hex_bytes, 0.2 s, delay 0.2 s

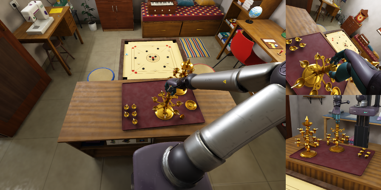R 174 657 492, 0 100 -1, -44 1 90, 23, tips 12 27 124, 24 65 125, 6 66 125, -10 43 56, -22 41 51. Base. Head -6 54. Camera 1717, 0 81 58, 100 0 0

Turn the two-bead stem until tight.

7E77F27F27F77F6460F658299377597E375F7BD7F476F7AF80180D7C27F880E7CB800800800800800
